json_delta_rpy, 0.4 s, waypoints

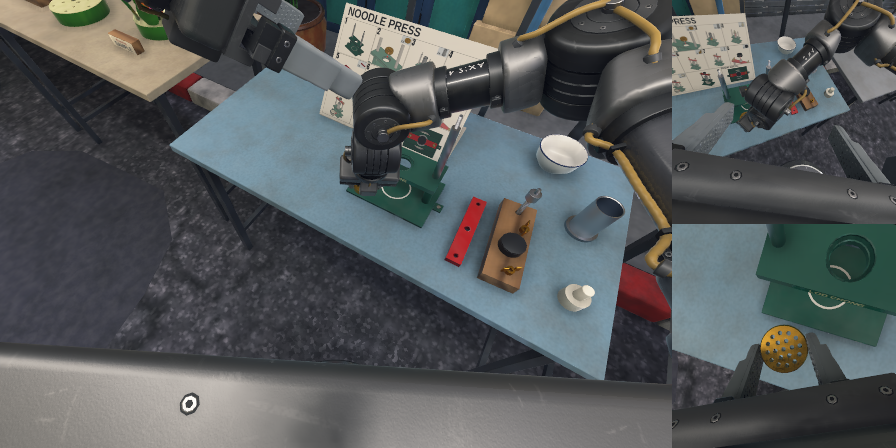R 559 -35 124, 41 1 -91, 1 -100 0, 50. L 401 41 512, 38 -67 -64, -86 -50 1, 110. Base. Camera 118 4 669, 52 3 -85, 6 -100 0

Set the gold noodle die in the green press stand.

{"right": {"position": {"x": 54.0, "y": -67.0, "z": 30.0}, "rotation": {"roll": -0.2, "pitch": 0.1, "yaw": -12.8}, "grip": 0.36}, "left": {"position": {"x": 0.4, "y": 0.0, "z": -1.0}}, "base": {"forward": -0.2, "left": 0.0, "turn_left": -0.1}}
